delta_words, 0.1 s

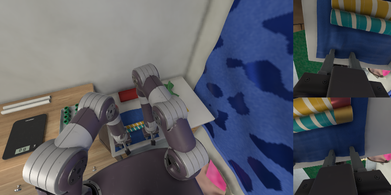R 24 814 302, 1 100 0, 95 0 32, 40. L -139 813 246, 0 100 1, 95 -1 32, 40. Base. Head -20 52. Camera 829, 0 79 61, 100 0 0

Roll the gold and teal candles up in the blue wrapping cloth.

R down 1 L down 2 tipaway 0 B500500500
